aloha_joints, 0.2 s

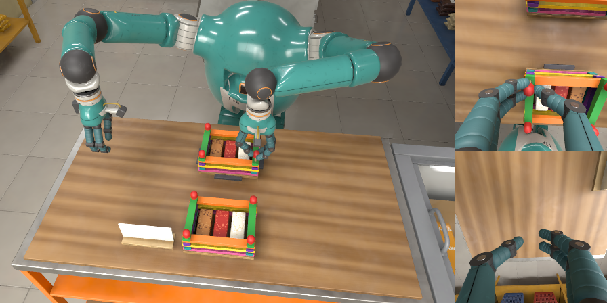R joints 133 72 -88 75 109 -100 24, 580 -300 152, 0 0 -100, 99 13 0, 24, tips 0 -21 145, 12 20 147, -12 20 146. L joints 140 57 -92 97 -63 87 -17, 491 88 111, -2 1 -100, 12 -99 -1, 7, tips 0 12 144, 12 -11 145, -12 -13 146. Torso joints 377. Base. Camera 1143 159 839, -65 -15 -74, -23 97 0
[2.443, 1.000, -1.610, 1.695, -1.101, 1.525, -0.289, 0.05, 0.000, 0.012, 0.144, 0.012, -0.011, 0.145, -0.012, -0.013, 0.146, 2.325, 1.265, -1.539, 1.301, 1.907, -1.754, 0.417, 0.19, 0.000, -0.021, 0.145, 0.012, 0.020, 0.147, -0.012, 0.020, 0.146, 0.377, 0.000, 0.000, 0.000]

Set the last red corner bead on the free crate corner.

[2.433, 0.996, -1.613, 1.689, -1.109, 1.518, -0.294, 0.00, 0.000, 0.007, 0.142, 0.012, -0.009, 0.144, -0.012, -0.006, 0.143, 2.325, 1.265, -1.539, 1.302, 1.907, -1.754, 0.417, 0.19, 0.000, -0.021, 0.146, 0.012, 0.021, 0.147, -0.012, 0.020, 0.146, 0.377, 0.000, 0.000, 0.000]
